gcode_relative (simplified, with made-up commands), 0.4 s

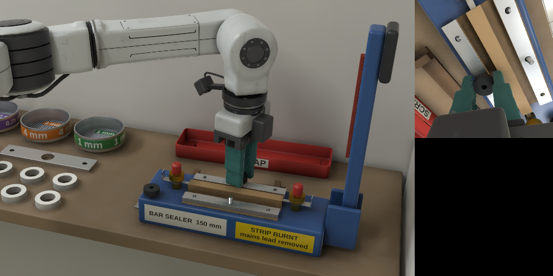R 784 -395 79, 0 0 -100, -88 47 0, 24. Camera -92 -416 618, 88 8 -48, 10 -99 3

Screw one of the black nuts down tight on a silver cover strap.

G91 G1 X-0.5 Y-0.2 Z-0.2 A0.2 B-0.4 C-40.8 S39.1
